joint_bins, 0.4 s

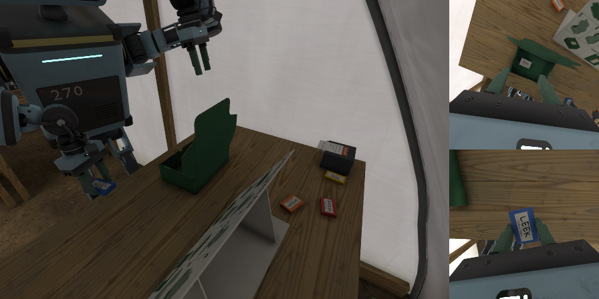R joints 114 33 -111 116 75 -66 59, 438 -103 114, 18 10 -98, 48 -88 0, 45. L joints 139 57 -92 113 99 -103 83, 444 296 384, 22 12 -97, 46 -89 0, 61. Torso joints 462. Base. Camera 1011 -152 544, -59 58 -56, 69 72 1

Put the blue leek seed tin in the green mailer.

128 129 128 130 127 128 128 81 129 127 128 129 129 128 129 142 128 157 155 116
